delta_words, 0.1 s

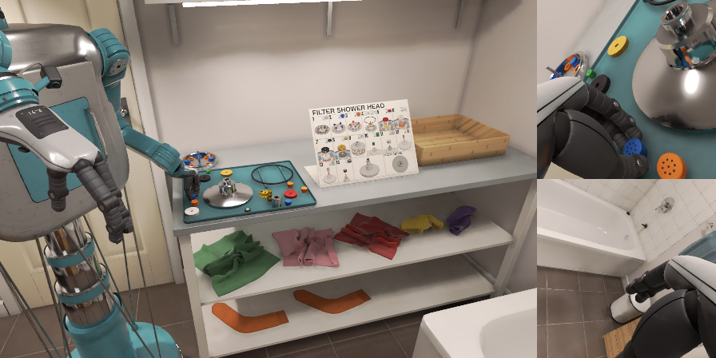R -228 236 363, 0 100 0, 88 0 -48, 96, tips 15 -12 123, 21 106 124, 4 106 125. L -292 641 1097, 0 100 -1, -23 -1 -97, 14, tips 15 -32 124, 24 -61 125, 6 -62 125. Base. Camera 1465, -1 47 88, 100 3 0

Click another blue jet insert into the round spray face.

L right 0 close 14t502481493i498509497m500508496 B500500500
